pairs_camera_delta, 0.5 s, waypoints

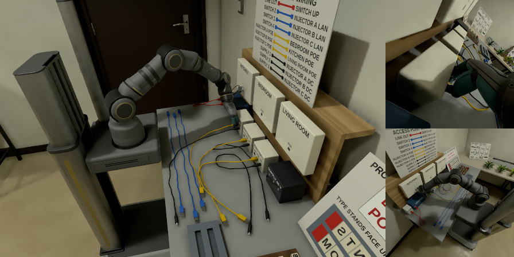R 202 -23 1157, 21 79 58, 10 57 -82, 7, tips 9 30 103, 20 49 106, 5 50 105. Base. Camera 1455, -7 -81 -58

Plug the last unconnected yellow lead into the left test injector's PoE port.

position x=-1 y=-1 z=+1 rotation rx=+0.5 ry=-0.2 rz=-0.8 grip=-7 thumb thumb_x=+9 thumb_y=+38 thumb_z=-24 index index_x=-5 index_y=-23 index_z=-12 middle middle_x=-2 middle_y=-21 middle_z=-12 | base forward=+0 left=+0 turn_left=+0.0
